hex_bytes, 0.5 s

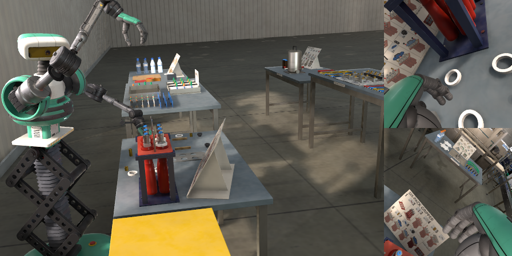R -257 106 1775, 6 100 0, 99 -6 14, 38, tips 15 20 124, 21 74 125, 4 73 125, -13 74 122, -28 76 109. L -296 721 2062, 0 100 -1, -62 1 78, 58, tips 15 -10 125, 24 -83 126, 7 -83 125, -10 -40 66, -22 -39 59. Base. Camera 799, -2 28 96, 100 5 0

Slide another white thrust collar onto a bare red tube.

8008008008008008009A08008008008008008008008008008008008008008008008137F29E68008008004BC8028418008007BE8008007C4800800800800800800800800800800
